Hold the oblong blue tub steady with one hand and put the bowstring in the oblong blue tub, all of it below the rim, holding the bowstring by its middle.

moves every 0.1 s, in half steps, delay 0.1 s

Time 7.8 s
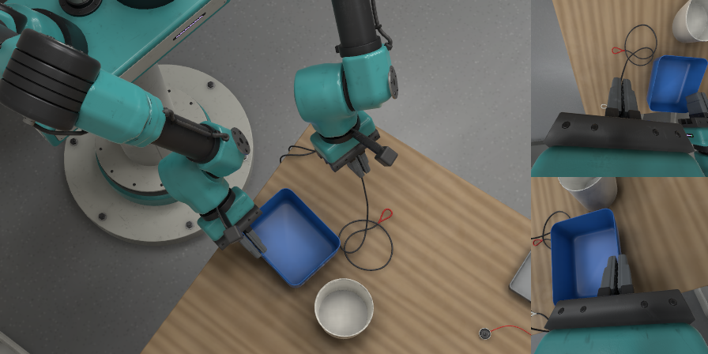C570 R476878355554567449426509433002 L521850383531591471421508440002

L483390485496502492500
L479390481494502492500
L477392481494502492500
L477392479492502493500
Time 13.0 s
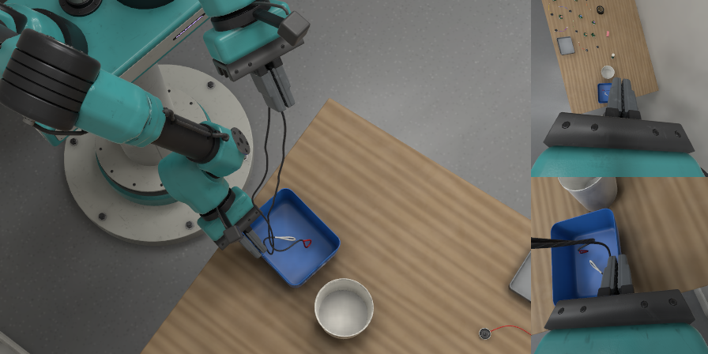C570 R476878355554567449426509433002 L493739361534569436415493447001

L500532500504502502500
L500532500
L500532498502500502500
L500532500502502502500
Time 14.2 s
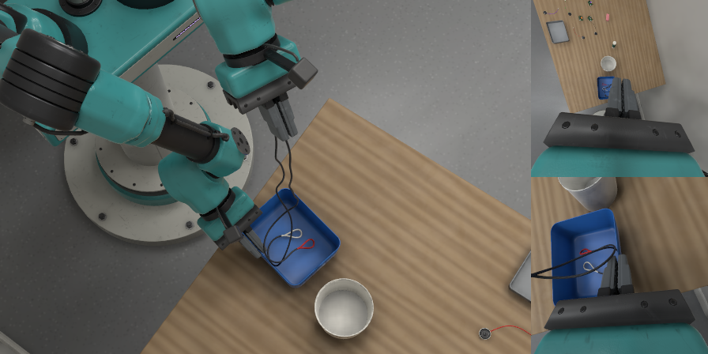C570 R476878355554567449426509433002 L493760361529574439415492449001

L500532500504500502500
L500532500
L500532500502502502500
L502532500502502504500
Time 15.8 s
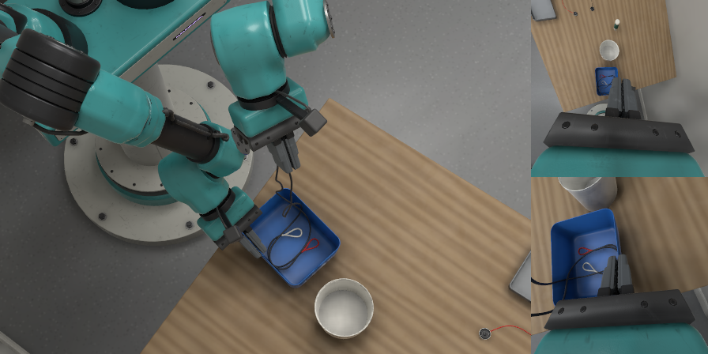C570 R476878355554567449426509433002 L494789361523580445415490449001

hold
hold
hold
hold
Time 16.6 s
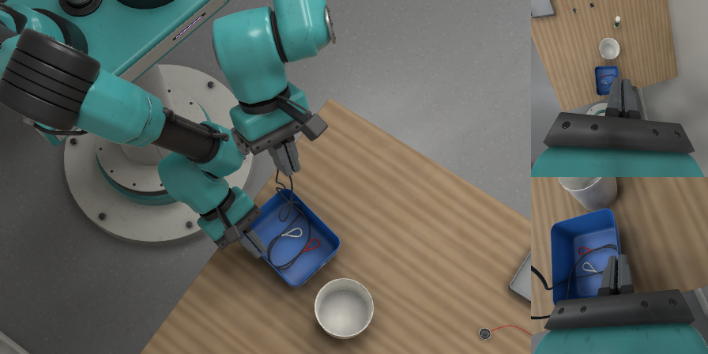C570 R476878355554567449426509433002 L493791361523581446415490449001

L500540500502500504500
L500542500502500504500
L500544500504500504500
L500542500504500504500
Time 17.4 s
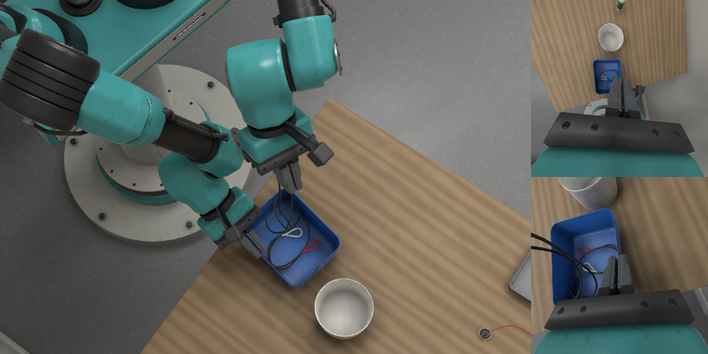C570 R476878355554567449426509433002 L494809361518585450415488448001

L500542498502498504500
L500544498504500504500
L502544498504500504500
L502542498502500504500
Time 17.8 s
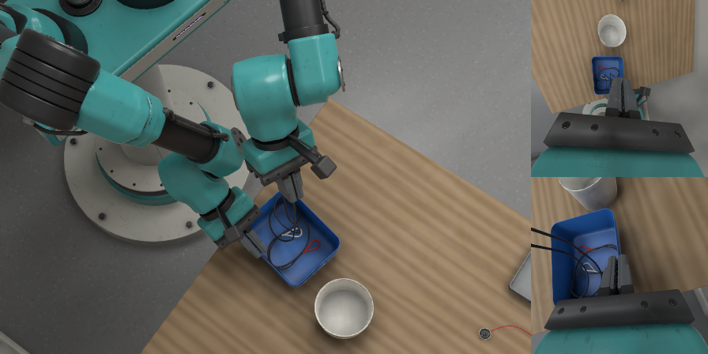C570 R476878355554567449426509433002 L494819360516586452416487447001

L500544498502500504500
L500544498504500504500
L502544498504498504500
L502542498502498504500
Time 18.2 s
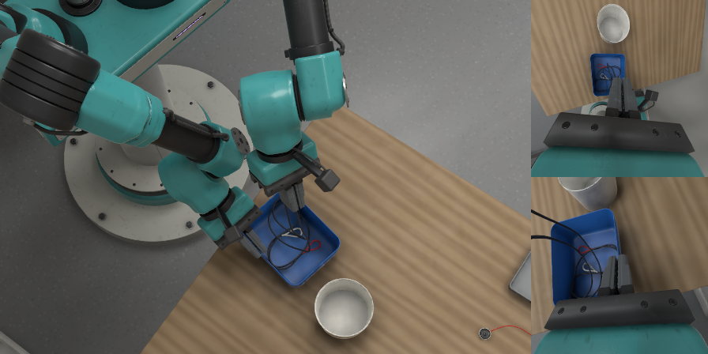C570 R476878355554567449426509433002 L494828360514588455417486447001

L502542498502500504500
L502542498504500504500
L500544498504498504500
L500542498502498504500
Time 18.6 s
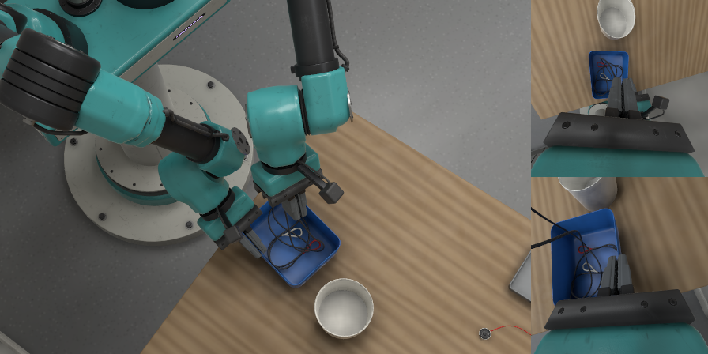C570 R476878355554567449426509433002 L494838359511590457418484446001

L502542498504500504500
L502544498504500504500
L502544498502498504500
L502544498502498504500
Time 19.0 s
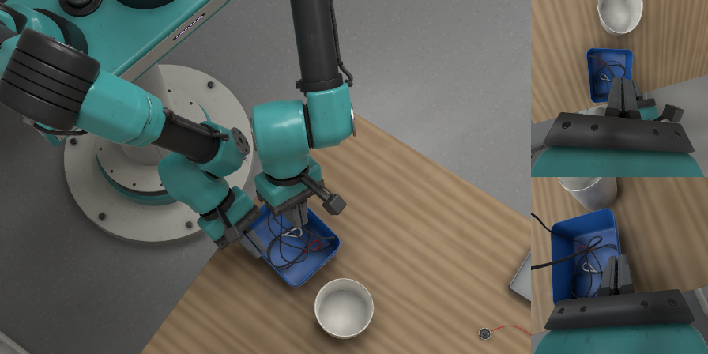C570 R476878355554567449426509433002 L495847359509591459418483445001

L504542498504498504500
L506542498
L506544498502498504500
L508544497504498504500
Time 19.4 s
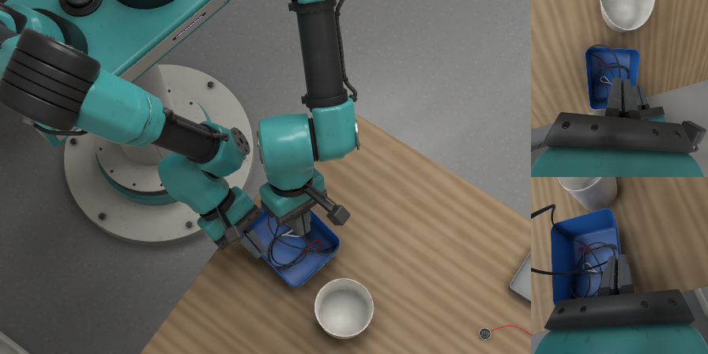C570 R476878355554567449426509433002 L496857358507592461420483443001

L508544497504498504500
L508542497502498502500
L508544497502496502500
L510544497502496504500
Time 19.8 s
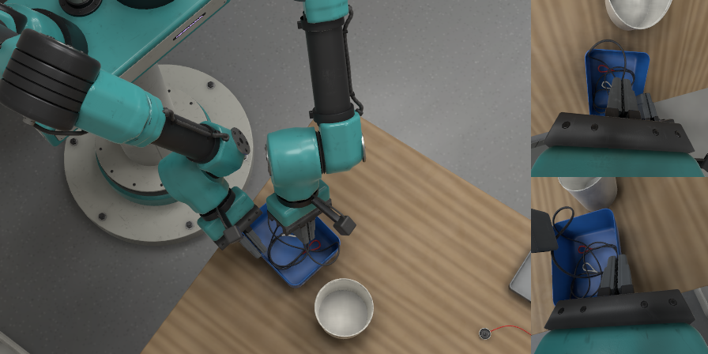C570 R476878355554567449426509433002 L497866358506593464421482441001

L510544497504498504500
L508542499504498502500
L506542500502498502500
L506540500502498502500
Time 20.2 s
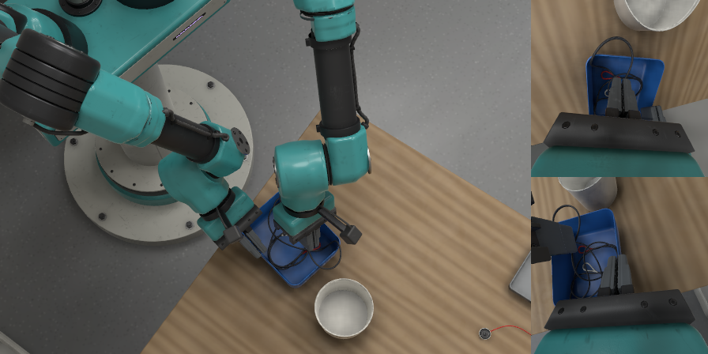C570 R476878355554567449426509433002 L499875357504594466423482439001

L504534500502498502500
L502522498502500502500
L502514498502500502500
hold
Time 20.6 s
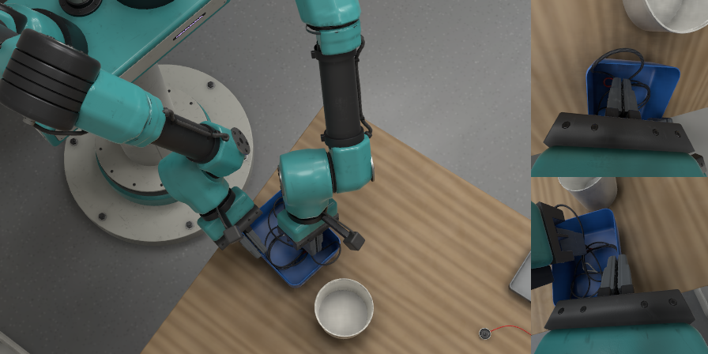C570 R476878355554567449426509433002 L500882357503595468423482438001

hold
hold
L498500504506500502500
L495500508514502503500
L489502513522502507500
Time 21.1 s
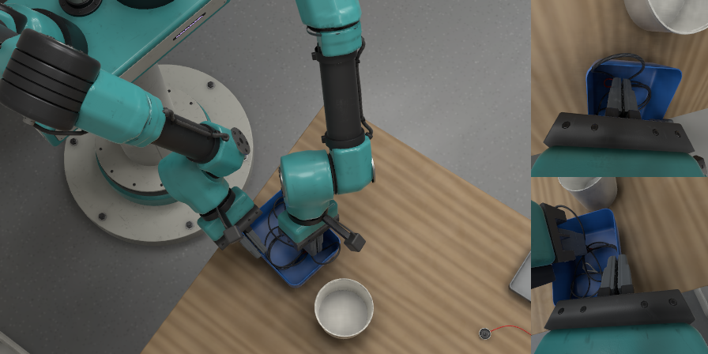C570 R476878355554567449426509433002 L500882357502595470424482438001

L483504519529502510500
L481504523531504512500
L481502523529506512500
L483502519525504512500
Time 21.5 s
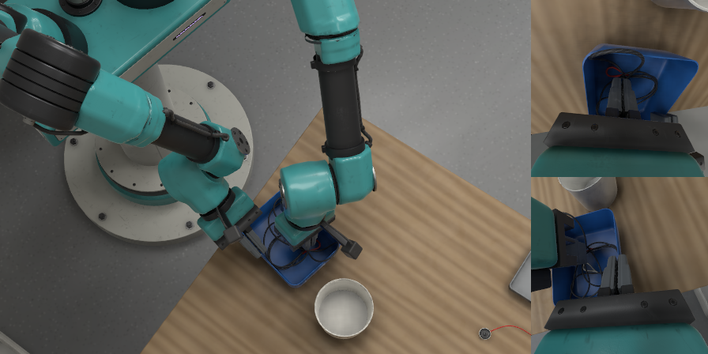C570 R476878355554567449426509433002 L497883361495599489423489437001

L485502517521504511500
L491502513514502507500
L495500508508502505500
L498500504504500504500
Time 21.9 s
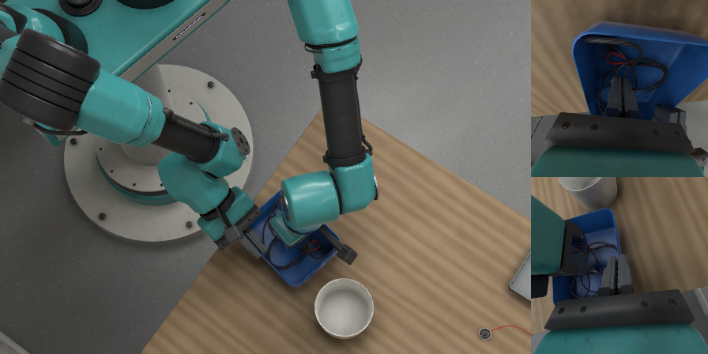C570 R476878355554567449426509433002 L493883365488599504422493438001

hold
hold
L500500500500500500511
hold
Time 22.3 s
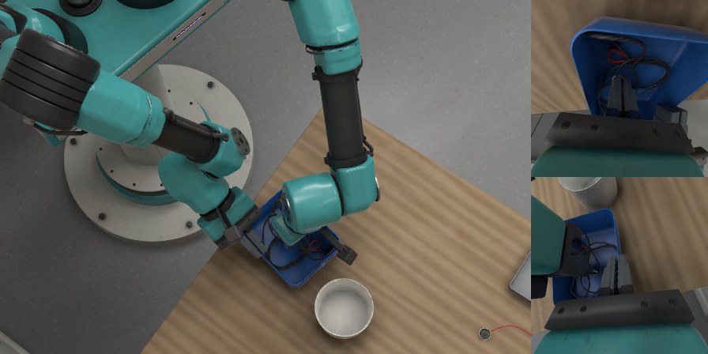C570 R476878355554567449426509433002 L493883365486599506422493438001

hold
hold
L500498500
L502492500498500498500
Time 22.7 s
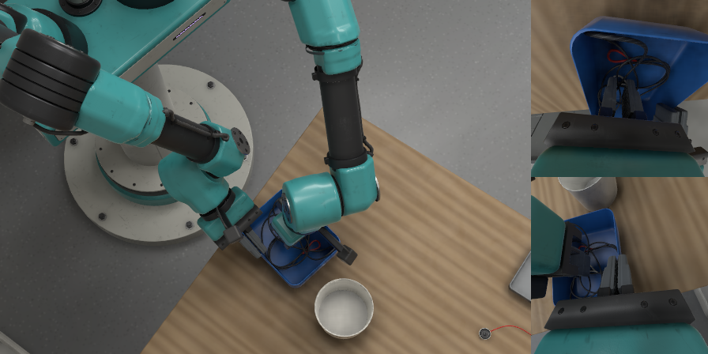C570 R476878355554567449426509433002 L493883365486599506422493438012

L502482500496500496500
L504464502492500495500
L508446503485500491500
L514426507479498487500
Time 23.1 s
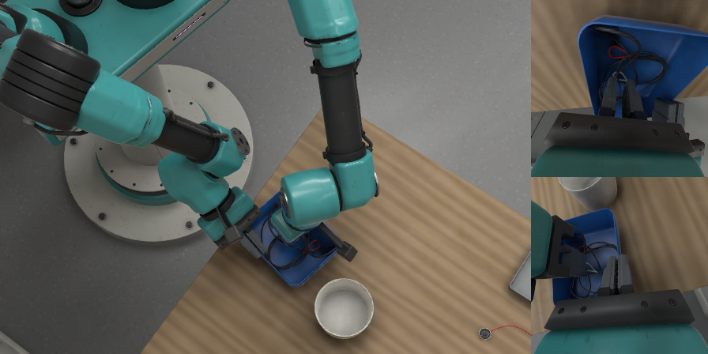C570 R476878355554567449426509433002 L494879365488599503422493438012

L519412513473496486500
L527404522467494484500
L536404530465492484500
L538412534467490486500
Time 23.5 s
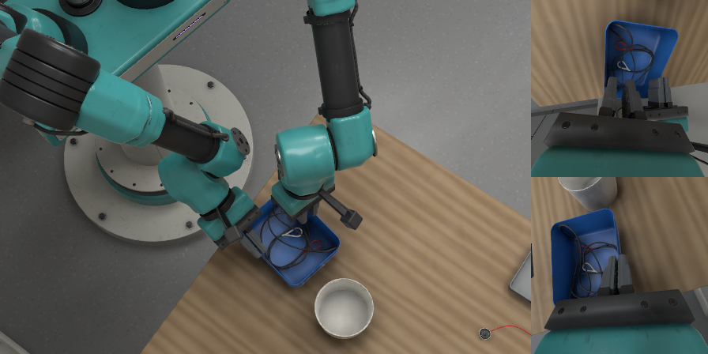C570 R476878355554567449426509433002 L498861368500599483423489438012

L534430532471492490500
L528452524478494493500
L517474515488496495500
L506488508
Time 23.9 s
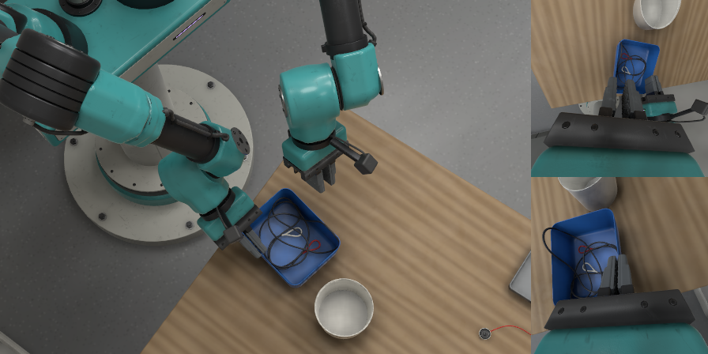C570 R476878355554567449426509433002 L505845375509592462425481436012

hold
L500500500500500500500
hold
L500502498500500500507
L503510490502498500500
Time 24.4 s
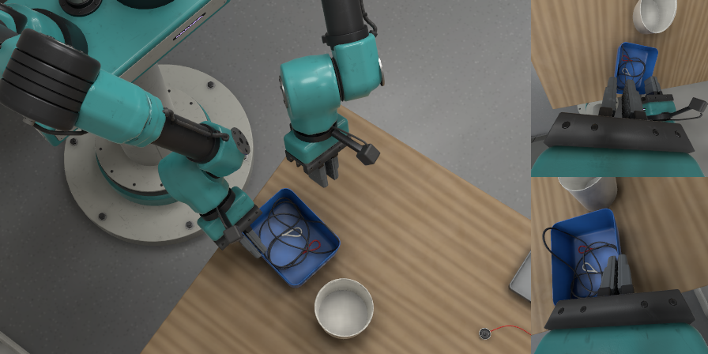C570 R476878355554567449426509433002 L506844376511591461426481436012

L507524482506498500500
L510544465510498499500
L511560455514496497500
L511572455516496497500
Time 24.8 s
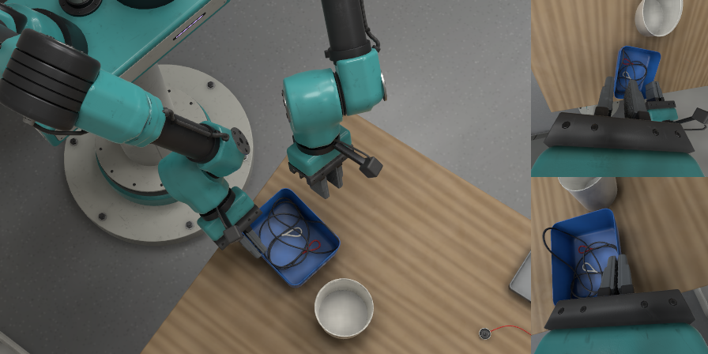C570 R476878355554567449426509433002 L508849372512593464427484434019

L510572461516496497500
L506568474516496497500
L503560486514496497500
L504550494512496499500
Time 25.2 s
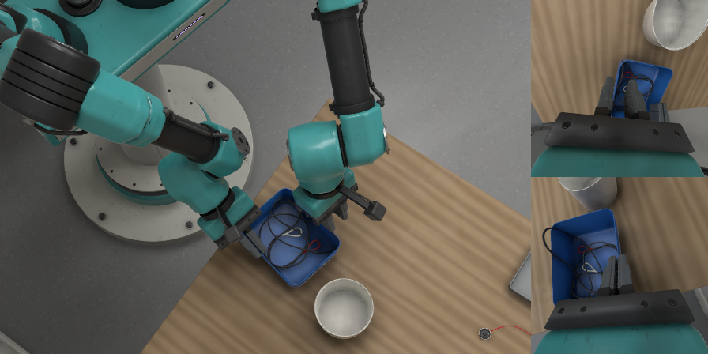C570 R476878355554567449426509433002 L510864363514596477428494431019

L502538498510496499500
L500524500506498500500
L498514502504500500500
L500506502
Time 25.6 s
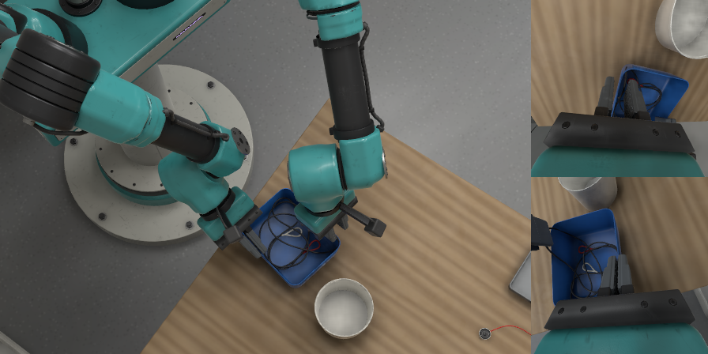C570 R476878355554567449426509433002 L510873363515598484430499429019

hold
hold
L498500496500500500493
L496500494
L496500496
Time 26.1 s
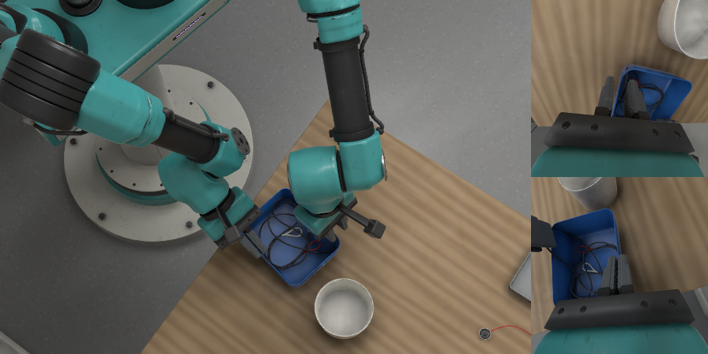C570 R476878355554567449426509433002 L510874363515598485430500429018

L498500498500498498495
L500500500
L500500500500500500497
hold
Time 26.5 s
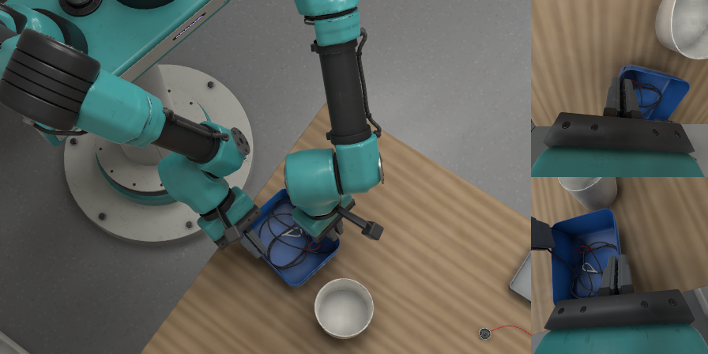C570 R476878355554567449426509433002 L509874362516598485430500428005

hold
hold
L500500500500502500500
L498500498500508500504
L496500496498514500500
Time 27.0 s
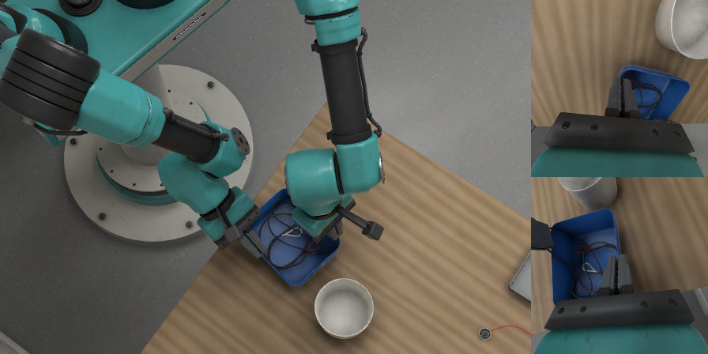C570 R476878355554567449426509433002 L509874362516598485430500429002

L492500493496524500500
L487500489496532500500
L483500487496534500500
L483502487496536500500
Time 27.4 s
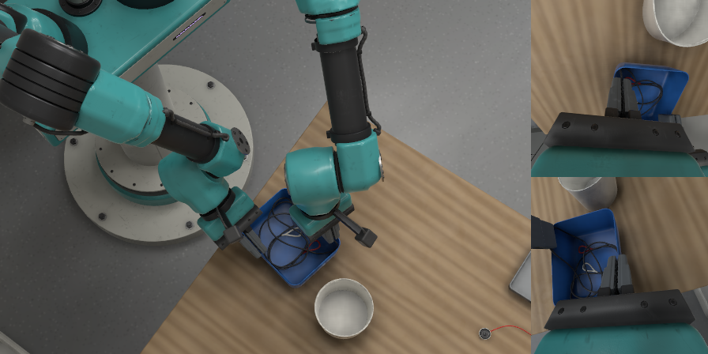C570 R476878355554567449426509433002 L507874360513597480419499441002

L483504487496536498500
L483506489496534498500
L483508489496534498500
L485510489496534498500
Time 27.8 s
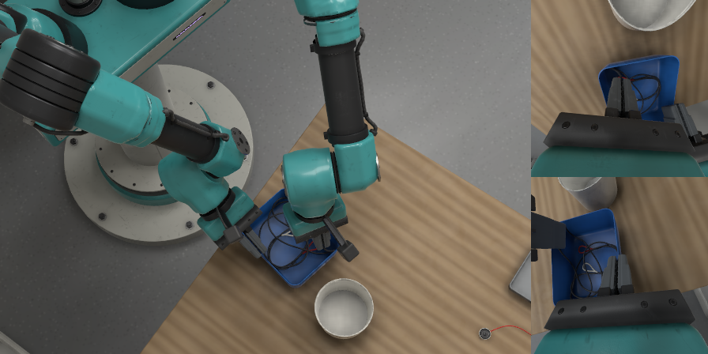C570 R476878355554567449426509433002 L504875358508597475406499465002

L487512491494534496500
L488514493494534496500
L490516493496532496500
L490516493496532496500
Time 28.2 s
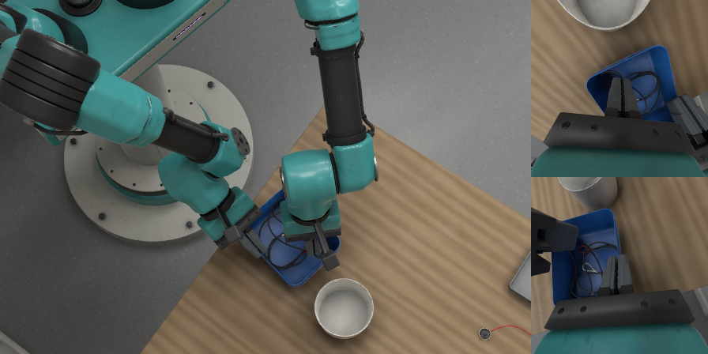C570 R476878355554567449426509433002 L501877356503595470400500490002

L492518495494532496500
L496518498494530496500
L498516498496520496500
L498512500498512498500
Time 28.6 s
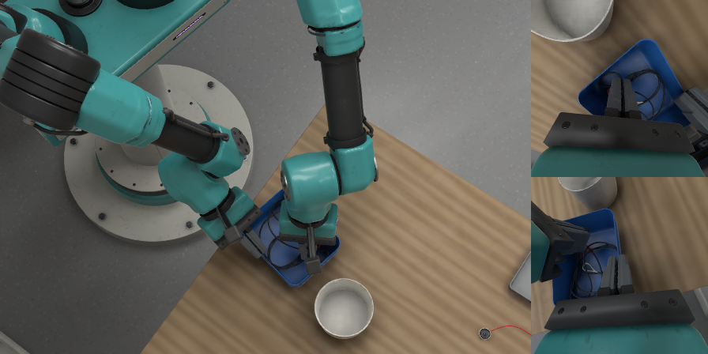C570 R476878355554567449426509433002 L499881354498594466401503514002

L498510500
L500506500500502500500
hold
hold
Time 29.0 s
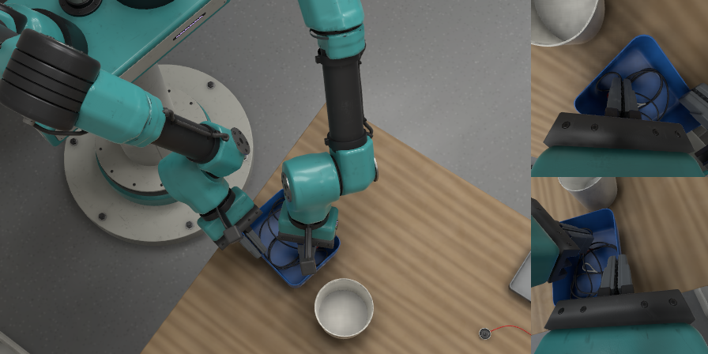C570 R476878355554567449426509433002 L499883354497594466402505520002

hold
L498494500502504498500
L496486498502508496500
L492474497503516492500
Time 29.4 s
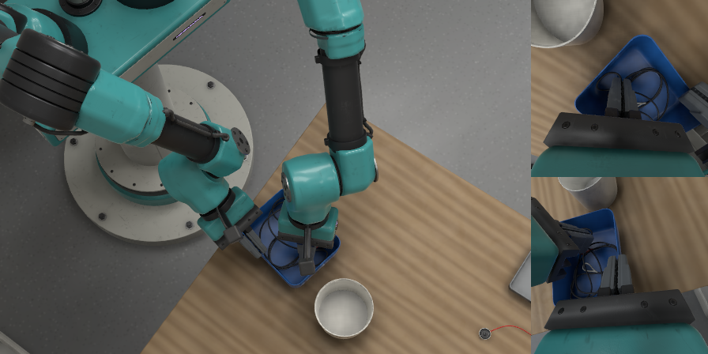C570 R476878355554567449426509433002 L499882354498594466403505522002

L488466497503520488500
L488460497503520488500
L492460499503516490500
L500470504504510494500
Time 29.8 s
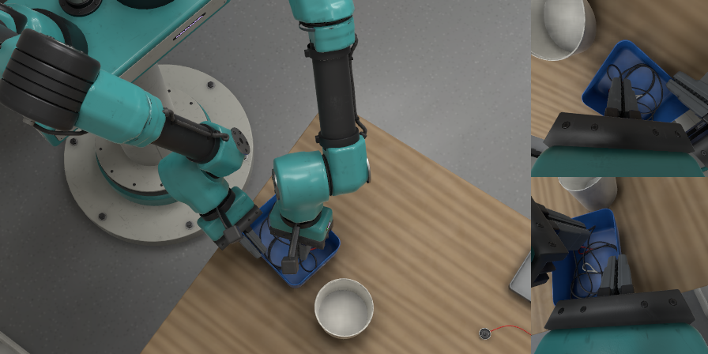C570 R476878355554567449426509433002 L497875354501595469407512535002

L509482511502508496500
L517506511504504498500
L517528509506500500500
L514540507
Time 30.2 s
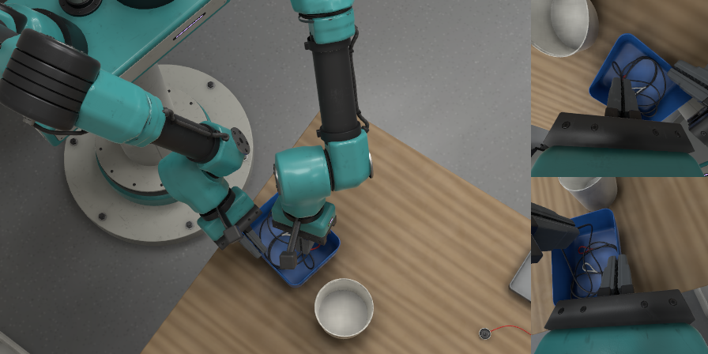C570 R476878355554567449426509433002 L499873355502596471409514540002

L514538505504498502500
L512534501
L508528501504498502500
L504516502
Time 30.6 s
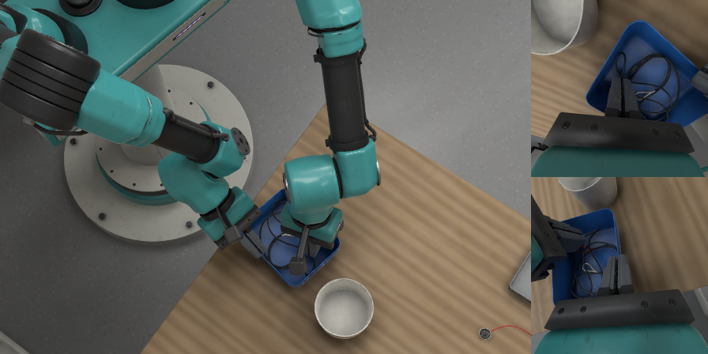C570 R476878355554567449426509433002 L501881356501597474409512539002

L502512500
hold
hold
hold
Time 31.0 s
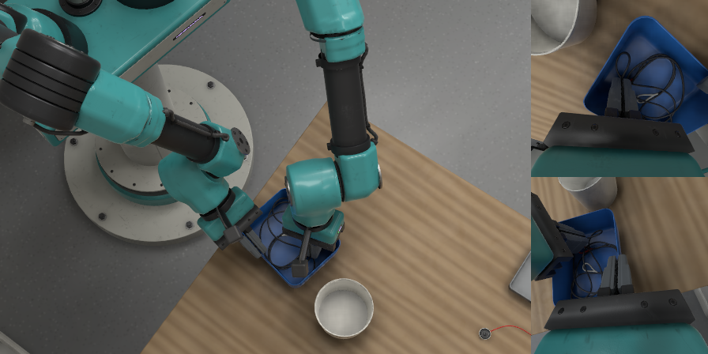C570 R476878355554567449426509433002 L502883356501597475408511539002

hold
L490500497
L480502495
L480504495
L488502497500500500510
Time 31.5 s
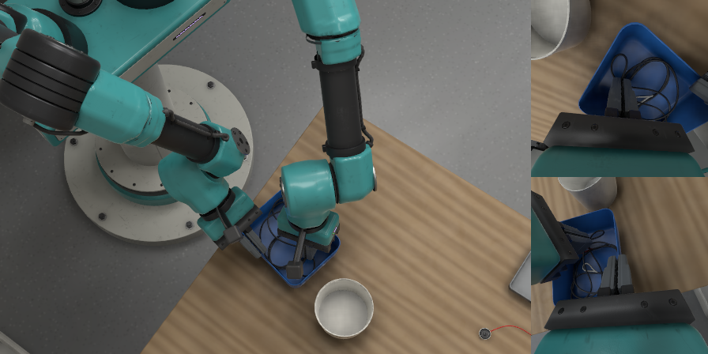C570 R476878355554567449426509433002 L499883356501597475408511539002

hold
L498500500
hold
hold
L502494502
